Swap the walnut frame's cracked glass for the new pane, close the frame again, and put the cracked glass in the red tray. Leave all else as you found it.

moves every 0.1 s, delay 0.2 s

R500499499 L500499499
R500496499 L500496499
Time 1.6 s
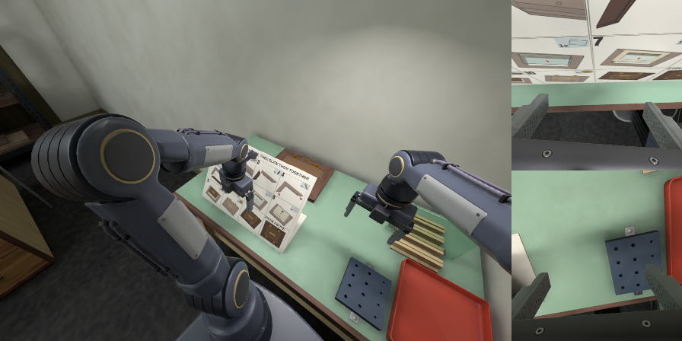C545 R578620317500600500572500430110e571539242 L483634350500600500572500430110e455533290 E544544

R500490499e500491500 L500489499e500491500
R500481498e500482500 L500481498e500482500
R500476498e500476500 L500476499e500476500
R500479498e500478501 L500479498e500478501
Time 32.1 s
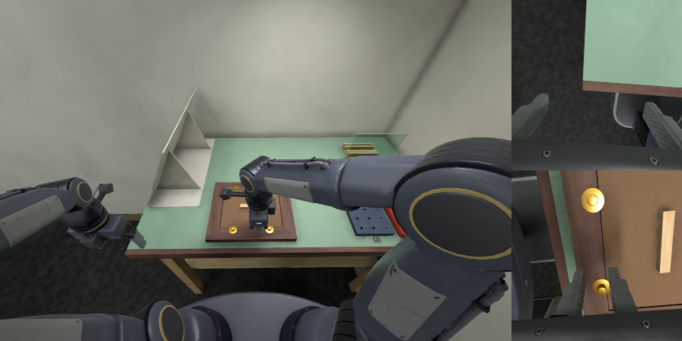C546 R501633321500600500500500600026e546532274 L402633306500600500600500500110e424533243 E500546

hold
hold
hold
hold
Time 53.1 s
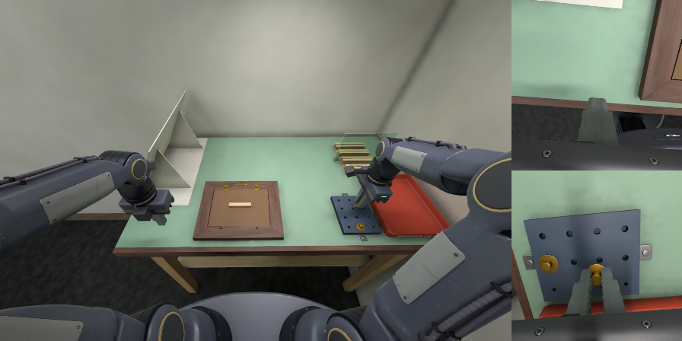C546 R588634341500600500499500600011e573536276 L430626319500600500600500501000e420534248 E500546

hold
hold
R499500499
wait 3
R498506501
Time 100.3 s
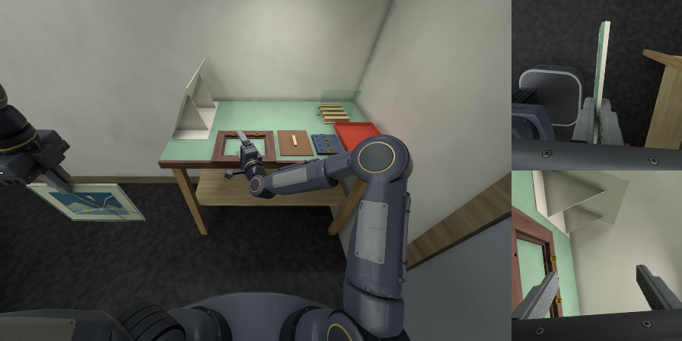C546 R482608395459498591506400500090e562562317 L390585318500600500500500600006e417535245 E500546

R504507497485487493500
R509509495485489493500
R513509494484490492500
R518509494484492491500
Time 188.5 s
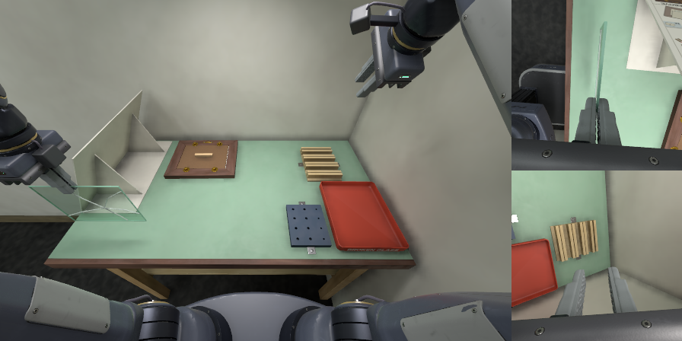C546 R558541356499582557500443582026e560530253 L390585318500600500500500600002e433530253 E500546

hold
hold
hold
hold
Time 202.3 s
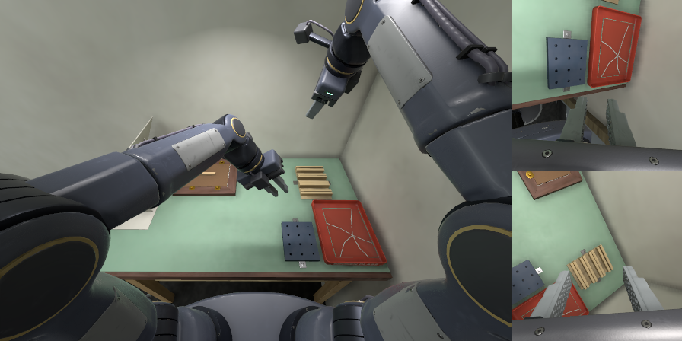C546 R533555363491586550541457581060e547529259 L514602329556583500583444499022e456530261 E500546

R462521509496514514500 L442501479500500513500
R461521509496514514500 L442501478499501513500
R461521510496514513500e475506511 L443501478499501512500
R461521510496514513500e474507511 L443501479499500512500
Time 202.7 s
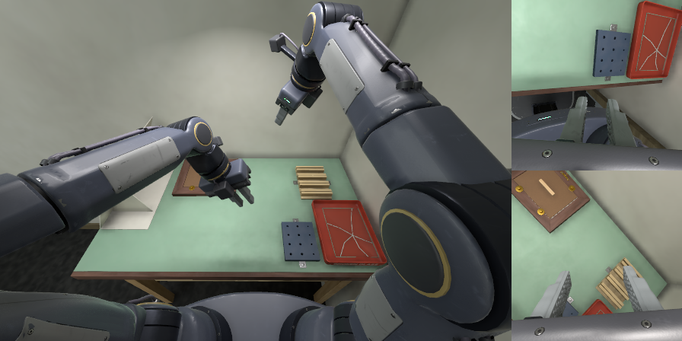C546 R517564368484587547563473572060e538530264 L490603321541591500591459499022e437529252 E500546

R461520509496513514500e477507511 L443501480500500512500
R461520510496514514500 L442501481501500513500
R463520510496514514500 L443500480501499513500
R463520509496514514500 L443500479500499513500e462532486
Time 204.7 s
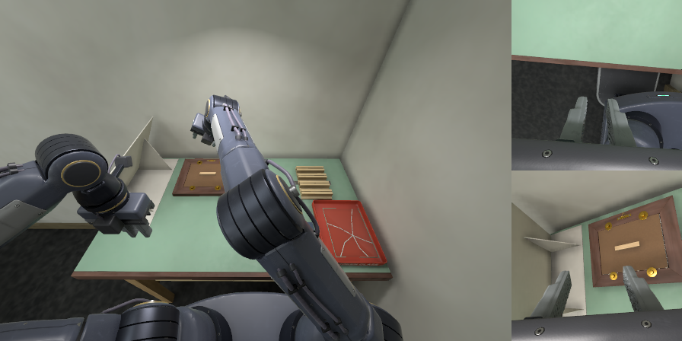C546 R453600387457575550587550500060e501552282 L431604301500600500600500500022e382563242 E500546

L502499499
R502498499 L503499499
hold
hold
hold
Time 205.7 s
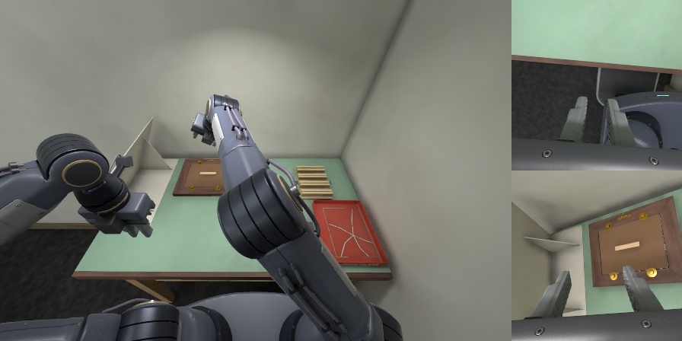C546 R453600387456575550586550500060e501551282 L431604301500600500600500500022e382562242 E500546

B498552499
B497560500
B496566500
B496568499
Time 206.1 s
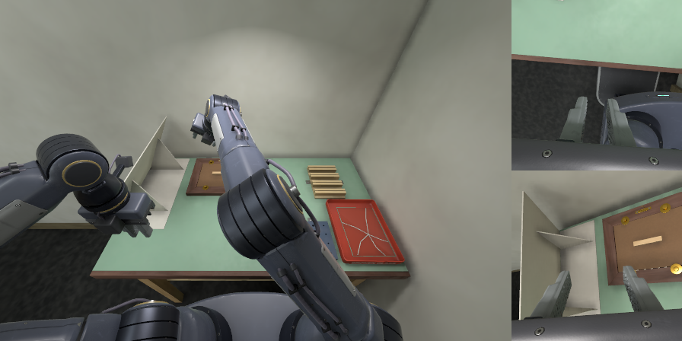C546 R453600387456575550587550500060e504552283 L431604301500600500600500500022e385562242 E500546

R501499498 B497569499
B497564499
B497559500
B498548500
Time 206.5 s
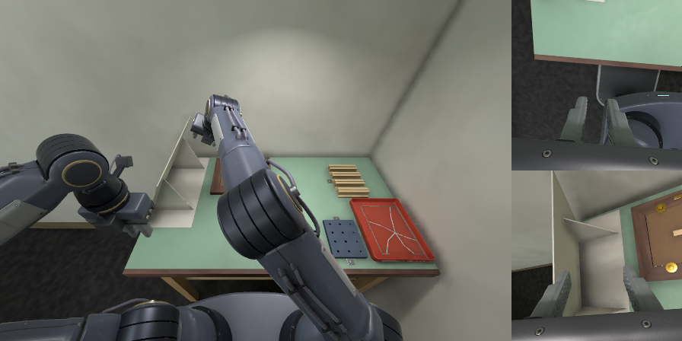C546 R453600387457575550587550500060e505552283 L432604301501600500600499500022e386562243 E500546

B498539500
B499526499
B499513499
hold
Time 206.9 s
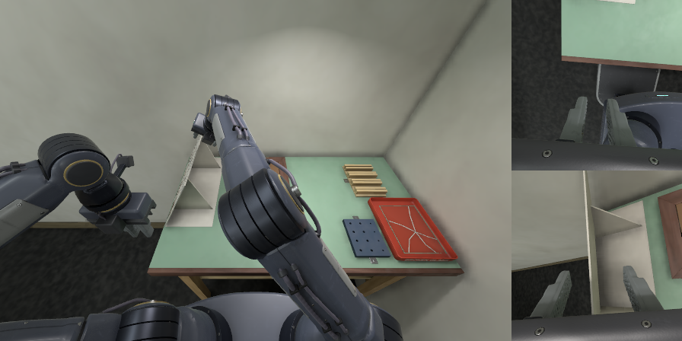C546 R454600387457575550587550500060e504551282 L432604301501600500600499500022e385562243 E500546

hold
hold
hold
hold
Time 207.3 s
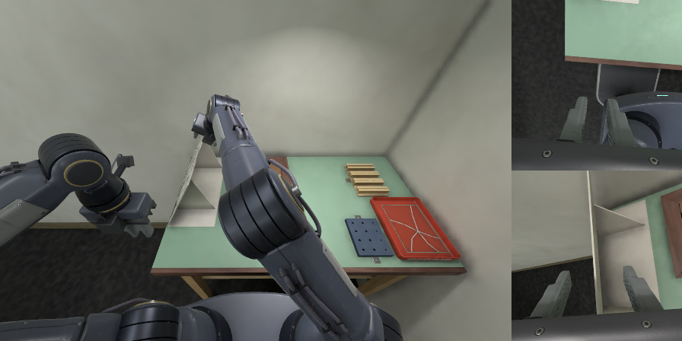C546 R454600387457575550587550500060e501551282 L432604301500600500600500500022e382562243 E500546

hold
hold
R495508507
R489517515
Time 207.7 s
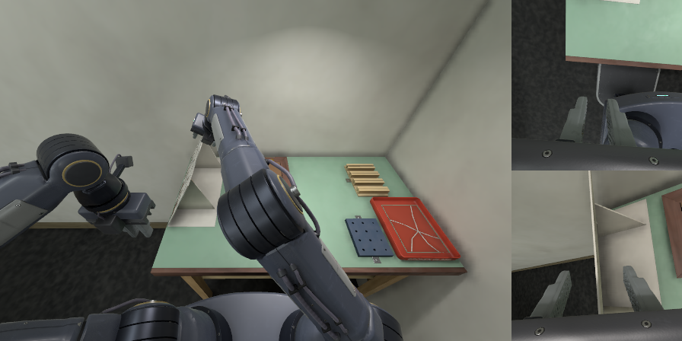C546 R453600387457575550587550500060e501551282 L432604301501600500600499500022e382562242 E500546

R487522518
R490519515
R491516512
R492515510
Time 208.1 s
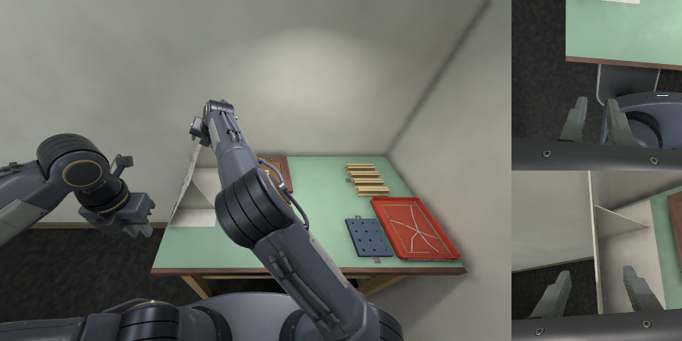C546 R449607392457575550587550500060e499557288 L432604301501600500600499500022e382562242 E500546

R492514510
R493513508
R496508505
R499502501
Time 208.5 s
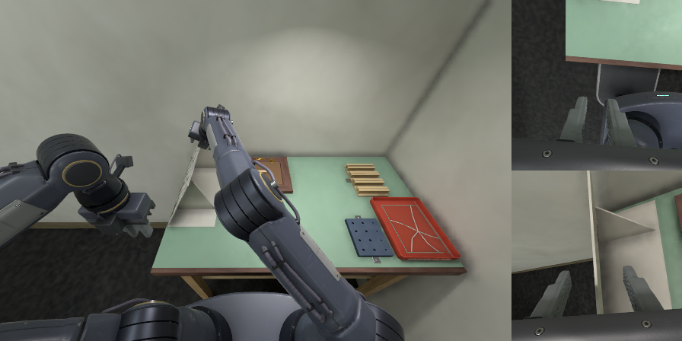C546 R445613397457575550587550500060e497563294 L432604301501600500600499500022e382562242 E500546

hold
hold
R501499499500500500460
R501499499500500500460
R502499499500500500460
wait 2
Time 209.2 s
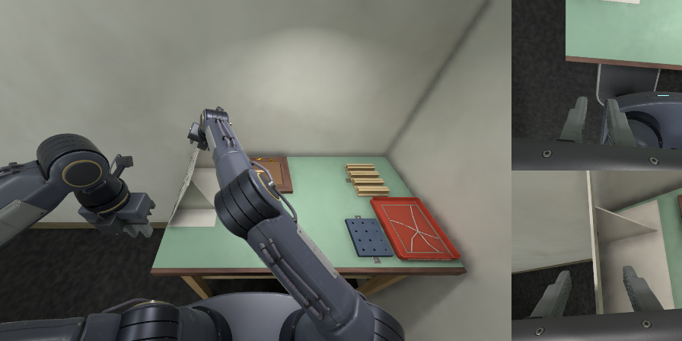C546 R444615398457575550587550500060e496565295 L432604301501600500600499500022e382562242 E500546

R501499499501500500460
R501499499501500500465
hold
hold
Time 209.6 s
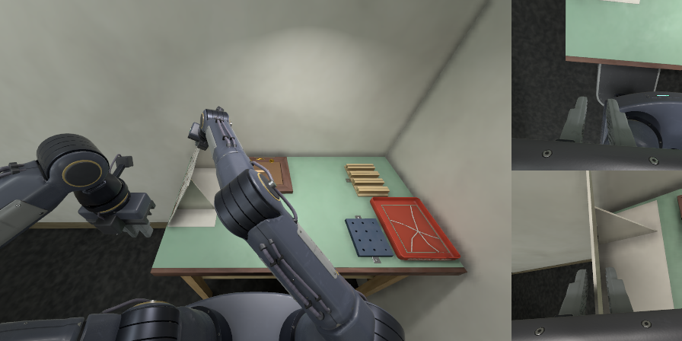C546 R444615398457575550587550500020e496565295 L432604301501600500600499500022e382562242 E500546

hold
hold
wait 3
R501490499
R501480498500499500500
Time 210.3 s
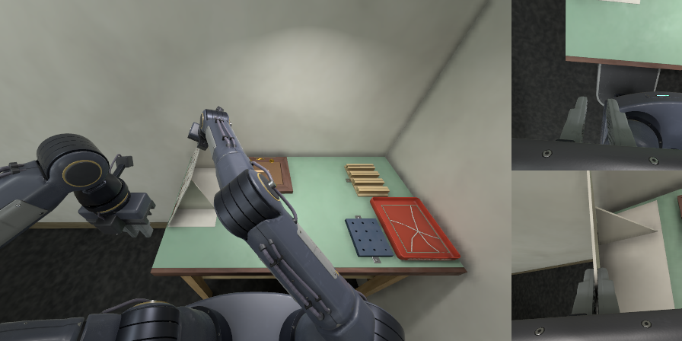C546 R444615398457575550587550500003e496565295 L432604301501600500600499500022e382562242 E500546

R502471497500498501500
R505471494500496502500
R509476490501491501500
R513484485501486501500e515483497
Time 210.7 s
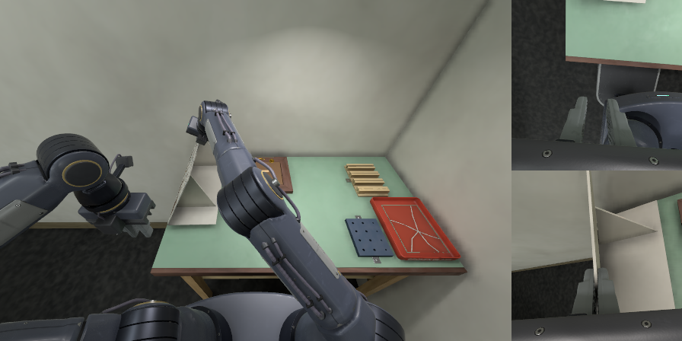C546 R445608398456576549587549502003e498564295 L432604300501600500600499500022e382562242 E500546

R516491481500483501500
R518493478500481501500
R519495478500480501500
R520496478500479501500
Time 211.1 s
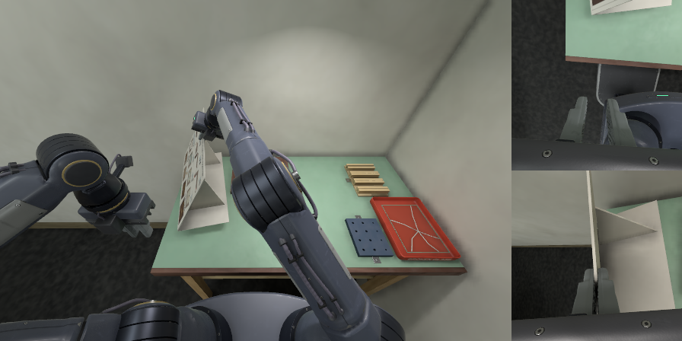C546 R450602392447575539585550519003e504557294 L432604300501600500600499500022e382562242 E500546

R520497478500480500500
R520497477500480500500
R520498476500480501500
R521498477500480501500
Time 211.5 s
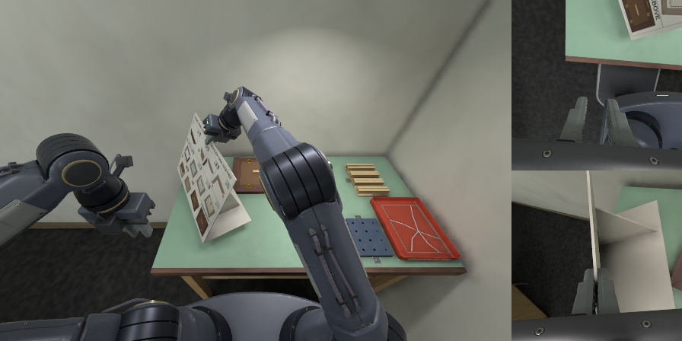C546 R457601383438575522575549543003e514550295 L432604300501600500600499500022e382562242 E500546

R521498478500480501500
R521498477499480500500e512499506
R521499478499480500500
R522499477500480500500
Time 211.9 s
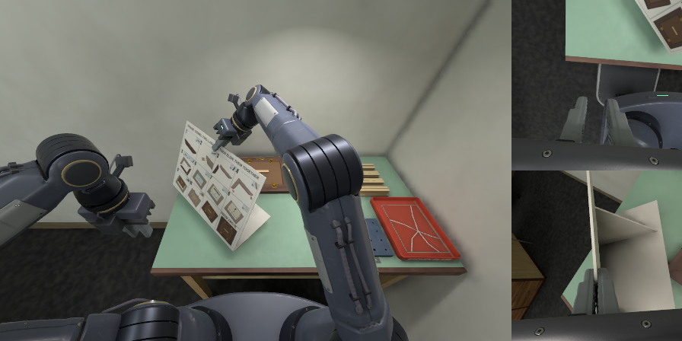C546 R465601374434575504560549563003e523547296 L432604301501600500600499500022e382562242 E500546

R522499478500480501500
R522498477500480501500
R522499478499480501500
R523499478499480500500
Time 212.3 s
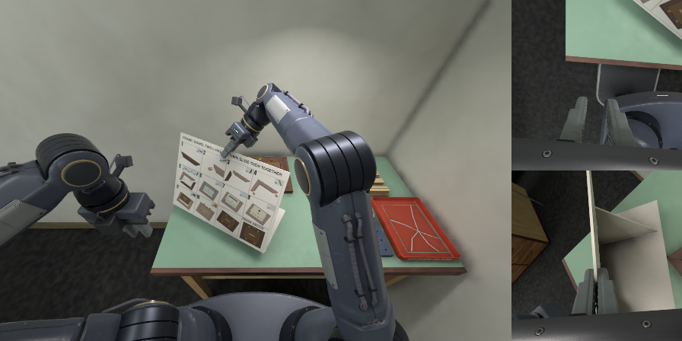C546 R474601365436575484539549578003e527547298 L432604301501600500600499500022e382562242 E500546

R523499478500480500500
R522499478500481500500
R519503480500483501500e501501503
R516510485499487500500e499503504
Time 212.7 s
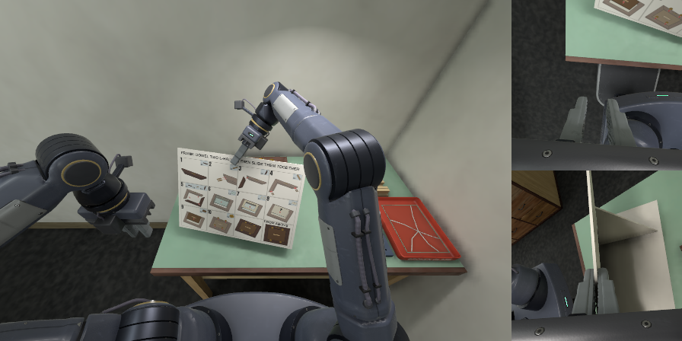C546 R482601357444576467515549586003e531547300 L432604300501600500600499500022e382562242 E500546

R510518491499492500500e498504505
R505522495
R503522497499499500500
R502518499
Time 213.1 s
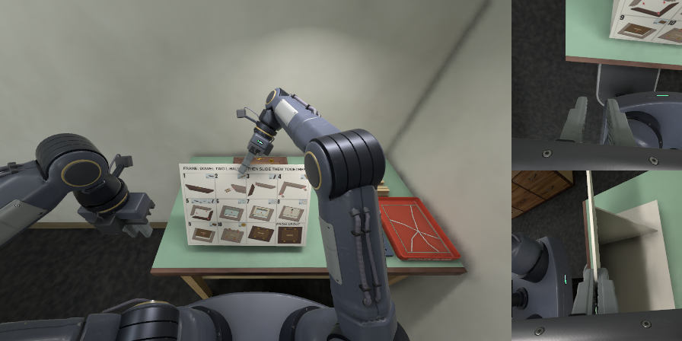C546 R487607352450575458500549587003e532547301 L432604301501600500600499500022e382562242 E500546

R501512499
R501510499
hold
hold
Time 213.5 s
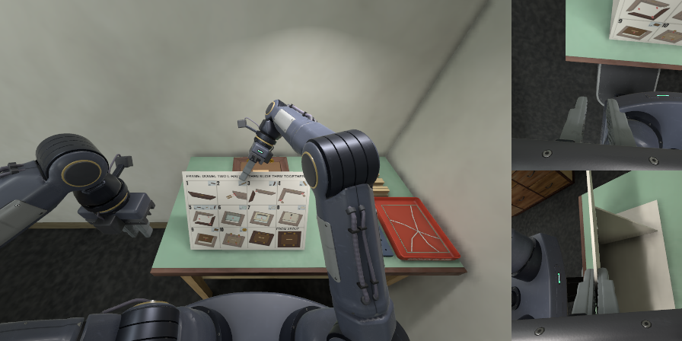C546 R487614352450575457500550587003e531549302 L432604300501600500600499500022e382562242 E500546

R501499499
hold
hold
hold
R501500499500500500537
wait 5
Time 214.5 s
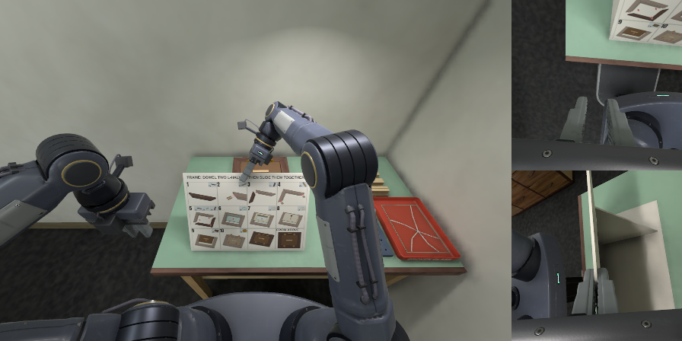C546 R488615352450575457500550587006e531549303 L432604301501600500600499500022e382562242 E500546

hold
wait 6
R500499499
hold
hold
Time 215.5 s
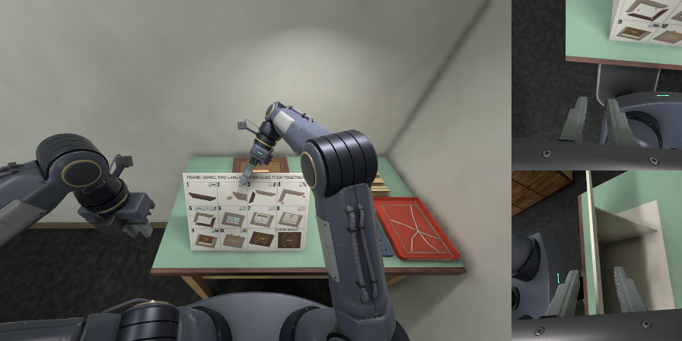C546 R488615352450575457500550587040e531549303 L432604301501600500600499500022e382562242 E500546

hold
R508489504
R515479510
R519474514
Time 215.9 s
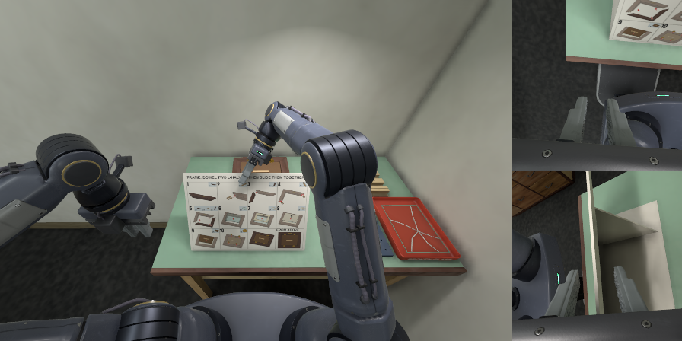C546 R487615352450575457500550587040e531549303 L432604301501600500600499500022e382562242 E500546

R518476513501499499500
R515479510502498496500
R513483506504497494500
R511487503506497490500
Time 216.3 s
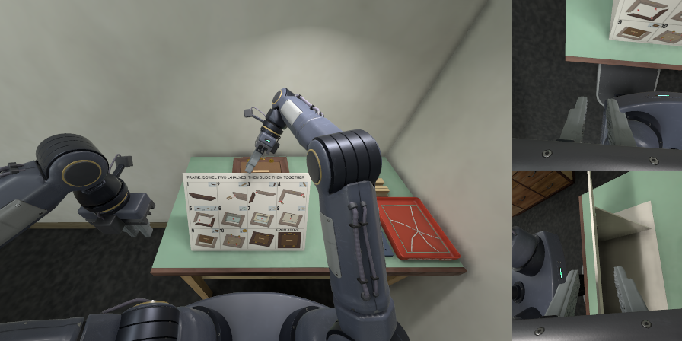C546 R493606357450575457500550587040e534550305 L432604301500600500600500500022e382562242 E500546

R509492501508496487500
R508493499510494485500e483496490
R508494499510494485500
R507493499510494485500
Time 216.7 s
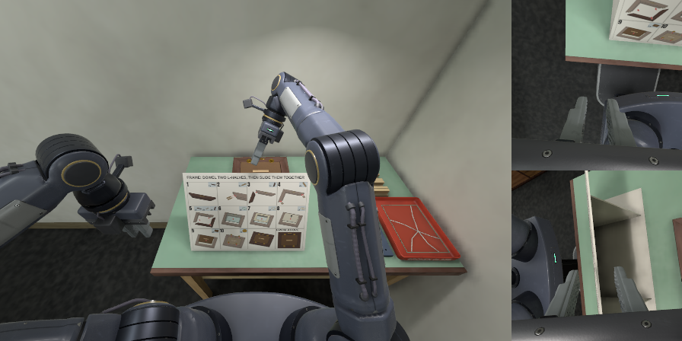C546 R498601359463584461502542591040e532550304 L432604300500600500600500500022e382562242 E500546

R508494499510494485500
R508494499510494484500
R508493499509494485500
R505495499506496490500
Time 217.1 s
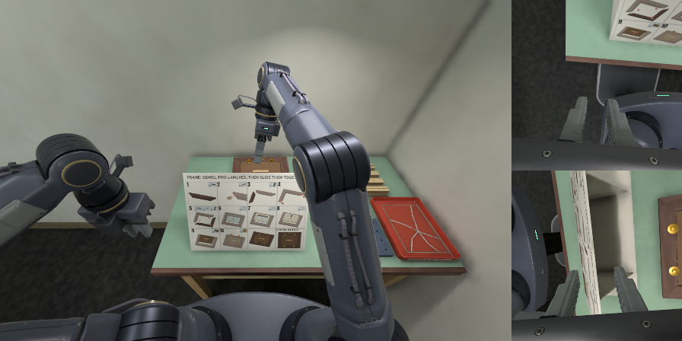C546 R501598359485595472502529596040e526548299 L432604301500600500600500500022e382562242 E500546

hold
hold
hold
hold
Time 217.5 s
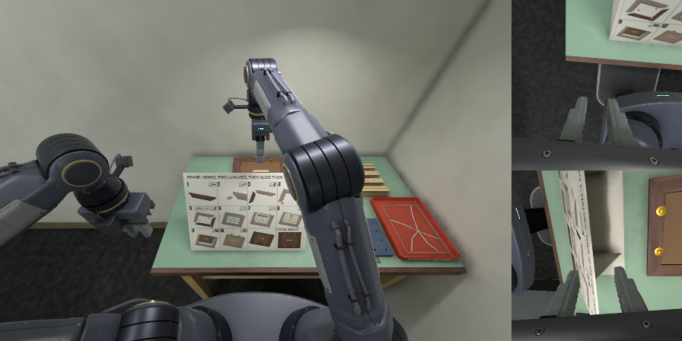C546 R502597359500598480500520598040e523547296 L432604301501600500600499500022e382562242 E500546

R501499499
hold
hold
hold
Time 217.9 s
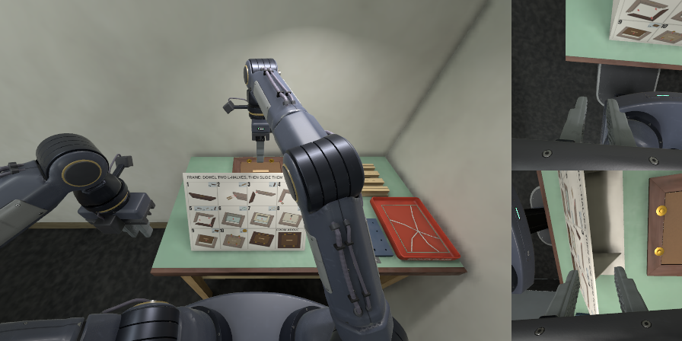C546 R502597359500598480500520598040e523547296 L432604301501600500600499500022e382562242 E500546

hold
hold
hold
hold
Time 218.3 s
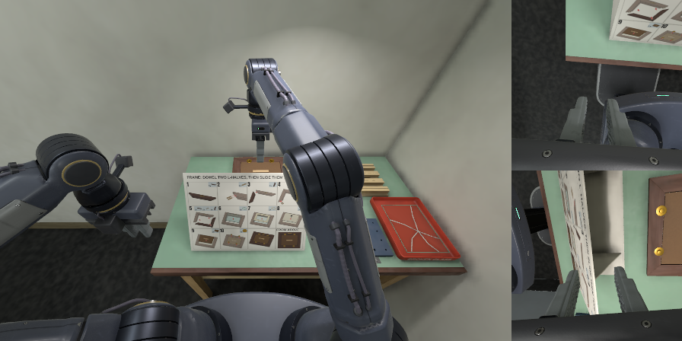C546 R502597359500598480500520598040e523547296 L432604301501600500600499500022e382562242 E500546

done
